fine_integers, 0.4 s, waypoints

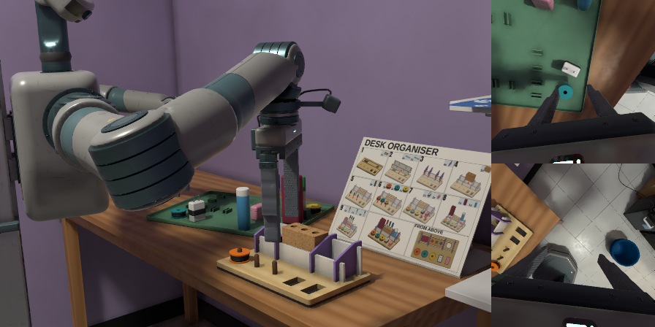R 348 -480 972, 0 0 -100, -63 -78 0, 128. L 422 428 821, 0 -1 -100, -63 -78 1, 70. Base. Camera -61 -1362 1269, 36 91 -20, 93 -37 -4
34848,-48002,97197,-29619,10449,-62,12800,42191,42794,82125,29552,-10412,9,6969,0,0,0

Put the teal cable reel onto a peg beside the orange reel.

34861,-48023,97185,-29620,10450,-66,12800,41922,46755,78300,29338,-11303,61,6969,11,-6,-1
